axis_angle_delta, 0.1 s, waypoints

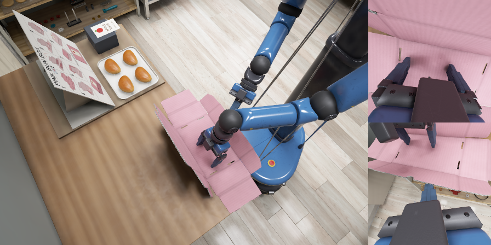R 414 -55 933, 70 28 -65, 37 -93 0, 0. L 588 30 918, 27 -1 -96, -4 -100 0, 94. Base. Camera 868 264 1866, -26 -37 -89, -84 54 2

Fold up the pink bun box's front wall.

right position: 3.0 0.0 1.7; rotation: -0.32 0.94 0.08 6.0
left position: -0.2 0.1 -1.4; rotation: 0.32 0.94 -0.06 0.6; gripper: 9.4
base: 0.0 0.0 0.0
